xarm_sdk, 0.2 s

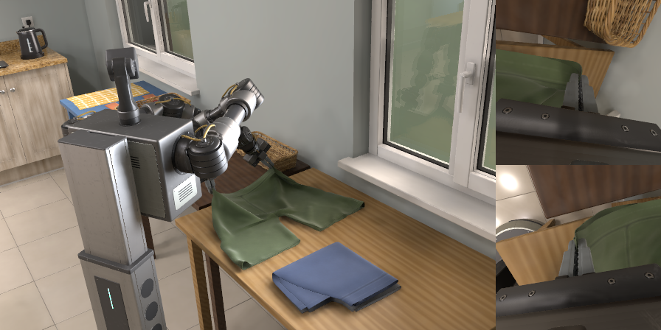R 438 4 845, 23 3 -97, 86 -47 19, 3. L 693 -126 860, 55 -29 -78, 69 -37 63, 3. Base. Camera -1107 -1103 1836, 77 47 -43, 48 -87 -8
right.set_servo_cartesian([437.8, 4.2, 845.3, 168.8, -7.5, 63.0])
right.set_gripper_position(25)
left.set_servo_cartesian([693.2, -126.4, 860.5, 141.3, -0.2, 62.1])
left.set_gripper_position(24)
base.move(0.0, 0.0, 0.0)

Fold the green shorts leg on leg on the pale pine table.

right.set_servo_cartesian([444.9, 6.8, 845.9, 166.2, -9.4, 63.4])
right.set_gripper_position(0)
left.set_servo_cartesian([695.0, -129.2, 865.3, 141.4, -0.2, 62.1])
left.set_gripper_position(0)
